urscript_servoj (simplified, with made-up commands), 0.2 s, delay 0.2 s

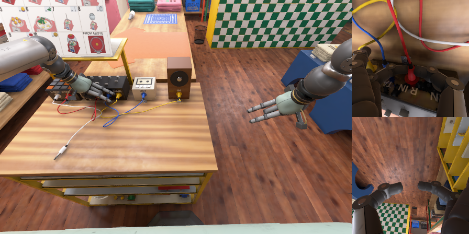R joints 135 70 -132 120 -76 -5 45, 501 -416 101, 31 -12 -94, 1 99 -12, 25, tips 0 -22 128, 23 102 129, 0 20 131, -23 102 129. L joints 102 40 -123 52 -59 39 12, 687 386 34, 14 -33 -93, 17 94 -30, 6, tips 0 14 128, 23 -78 145, 0 -10 130, -23 -84 143. Torso joints 619. Base. Camera 128 -2 542, 64 -1 -76, -2 -100 0
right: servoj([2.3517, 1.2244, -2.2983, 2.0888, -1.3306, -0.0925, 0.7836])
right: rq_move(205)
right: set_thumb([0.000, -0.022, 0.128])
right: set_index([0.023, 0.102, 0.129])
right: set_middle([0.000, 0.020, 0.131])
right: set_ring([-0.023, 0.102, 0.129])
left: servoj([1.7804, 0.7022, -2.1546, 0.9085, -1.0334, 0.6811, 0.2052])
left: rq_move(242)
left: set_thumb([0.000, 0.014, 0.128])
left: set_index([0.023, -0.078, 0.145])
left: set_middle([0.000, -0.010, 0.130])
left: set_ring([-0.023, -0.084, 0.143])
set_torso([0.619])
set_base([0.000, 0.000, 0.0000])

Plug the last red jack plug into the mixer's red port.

right: servoj([2.3439, 1.2151, -2.2994, 2.0777, -1.3232, -0.0903, 0.7811])
right: set_thumb([0.000, -0.023, 0.129])
right: set_middle([0.000, 0.021, 0.131])
left: servoj([1.7702, 0.6765, -2.1630, 0.8650, -1.0177, 0.7016, 0.1898])
left: rq_move(255)
left: set_thumb([0.000, 0.001, 0.119])
left: set_middle([0.000, 0.013, 0.114])
left: set_ring([-0.023, -0.088, 0.140])
set_base([0.000, 0.000, 0.0005])
